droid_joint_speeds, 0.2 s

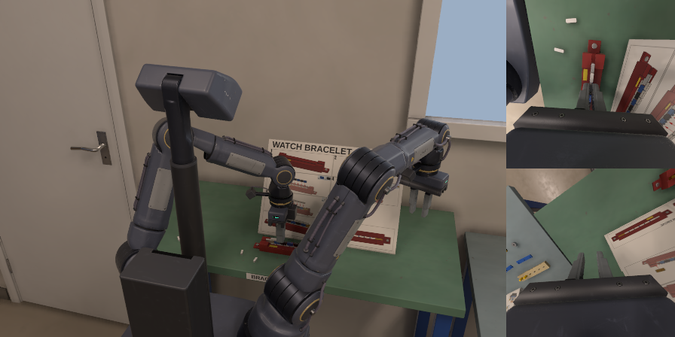R joints 32 8 7 77 -19 87 -1, 383 -473 180, 0 0 -100, 41 91 0, 23. L joints -46 40 6 94 -18 64 -29, 348 -100 48, 0 0 -100, 100 0 0, 5. Torso joints 483. Base. Camera -766 -379 887, 84 27 -47, 29 -96 -3

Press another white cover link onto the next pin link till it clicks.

[0.00, 0.00, 0.00, 0.00, 0.00, 0.00, 0.00, 0.79, 0.00, 0.01, 0.00, 0.00, 0.00, -0.01, 0.00, 1.00, 0.000, 0.000, 0.000, 0.00]
